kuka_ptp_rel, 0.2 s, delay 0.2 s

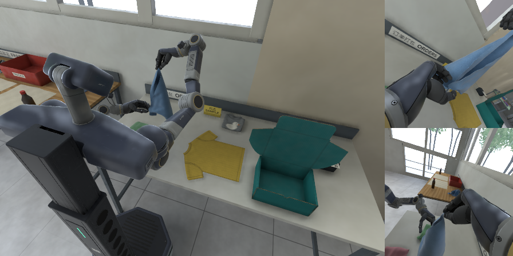R joints 8 103 -33 28 107 -106 -31, 540 -17 472, -35 39 -85, 20 92 34, 0, tips 13 42 125, 22 51 126, 4 48 125, -12 47 121, -28 49 110. L joints 68 25 -72 112 78 -48 42, 476 49 232, 3 -99 -13, -100 -3 1, 31, tips 15 -24 124, 21 -69 125, 4 -70 125, -12 -71 122, -27 -72 109. Torso joints 544. Base. Camera -334 -491 923, 72 22 -66, 33 -94 4

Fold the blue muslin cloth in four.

L: PTP_REL {A1 -0.86, A2 -0.13, A3 -0.13, A4 0.19, A5 -1.20, A6 0.60, A7 0.92}
L: GRIP(31.3)
